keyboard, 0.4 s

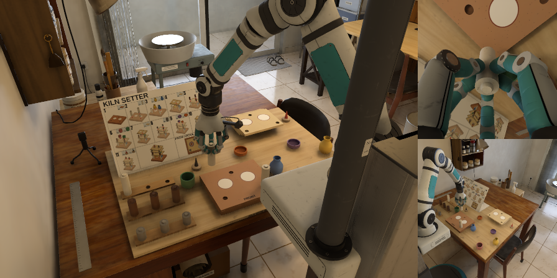R -16 697 946, -1 100 0, -96 -1 -29, 21, tips 0 -19 144, 17 -6 144, 11 15 144, -11 15 144, -18 -6 144. Base. Camera 860, -2 57 82, 100 4 0

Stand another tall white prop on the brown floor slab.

> d63 f4 w10 x14
